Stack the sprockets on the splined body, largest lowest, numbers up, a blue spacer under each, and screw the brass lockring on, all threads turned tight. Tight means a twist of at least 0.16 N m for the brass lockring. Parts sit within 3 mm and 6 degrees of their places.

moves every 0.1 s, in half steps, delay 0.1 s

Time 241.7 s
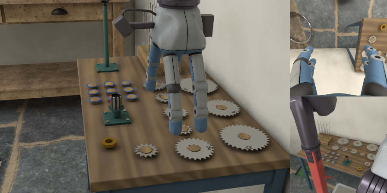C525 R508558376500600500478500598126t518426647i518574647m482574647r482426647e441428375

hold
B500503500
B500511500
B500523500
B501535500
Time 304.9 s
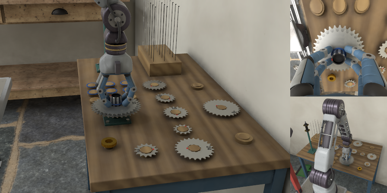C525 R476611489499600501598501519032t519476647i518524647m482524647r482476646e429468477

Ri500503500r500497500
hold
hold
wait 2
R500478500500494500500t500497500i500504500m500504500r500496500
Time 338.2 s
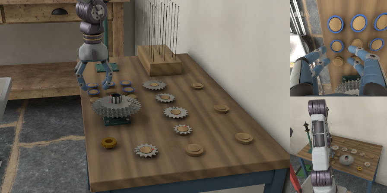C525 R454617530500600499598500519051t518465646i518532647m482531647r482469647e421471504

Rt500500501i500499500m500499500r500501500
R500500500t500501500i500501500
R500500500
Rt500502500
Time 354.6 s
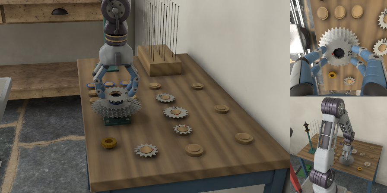C525 R476603488497600509598501520063t519462646i518542646m482541646r482460646e424464473

R502504500
R500502502
R497500504
R499500504496502499500
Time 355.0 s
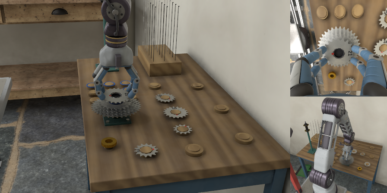C525 R476604488497600509598501520063t519462646i518542646m482541646r482460646e425464473

R501500504492502499500
R500502502490500498500
R498502502492498497500
R498502502494500499500
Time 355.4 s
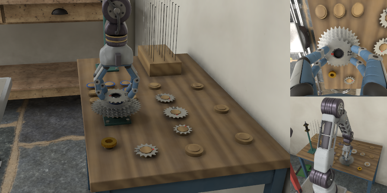C525 R476604488498600504598501519054t519470645i518540646m482540646r482458646e424464475

R498500500498500500500
hold
hold
R500500500
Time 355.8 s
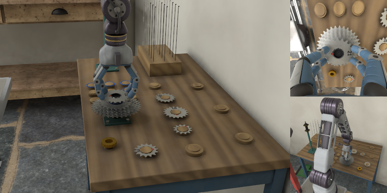C525 R476604488499600502598501519054t519470645i518540646m482540646r482458646e424464475

hold
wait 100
R502504502498500502500
R504508503495502503500
R502508502
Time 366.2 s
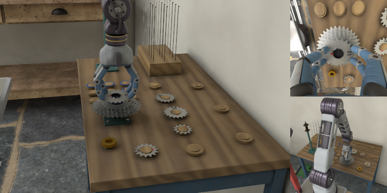C525 R477605489498600501598502519053t519470645i518539646m482539646r482457647e425465476

hold
R500500500
hold
hold
hold
hold
R500500502
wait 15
R502510502
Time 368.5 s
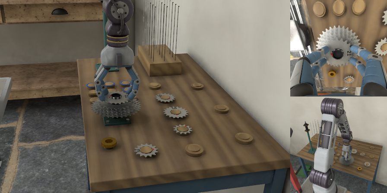C525 R477606489497600500598503519053t519470645i518539646m482538646r482457647e426466476

R502518502
R502516502
hold
hold
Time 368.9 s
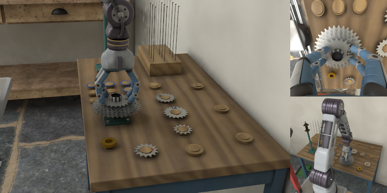C525 R477608489497600500598503519052t519470645i518538646m482538646r482457646e428467477

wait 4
Rt500498501i500497500m500496500r500509500
Rt500489502i500505501m500504501r500501501
Rt500479501i500513500m500514500r500492500
Rt500479500i500516500m500517500r500488500
hold
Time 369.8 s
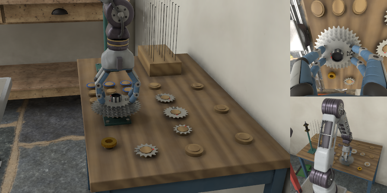C525 R477608489497600500598503518082t519451647i518549647m482549647r482451647e428467477

hold
hold
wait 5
R501484506t500508500i500497500m500497500r500503500
R503472519t500511500i500493500m500493500r500506500
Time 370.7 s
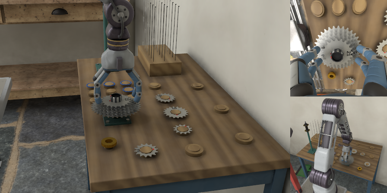C525 R477608489497600500598503518093t519446646i518554647m482555647r482445647e427466477

R507480552500500498500t500513500i500490500m500490500r500509500
R510506583t500507500i500489500m500489500r500511500
R514524610i500489500m500489500r500511500
R514532620500498498500t500502500i500489500m500489500r500511500
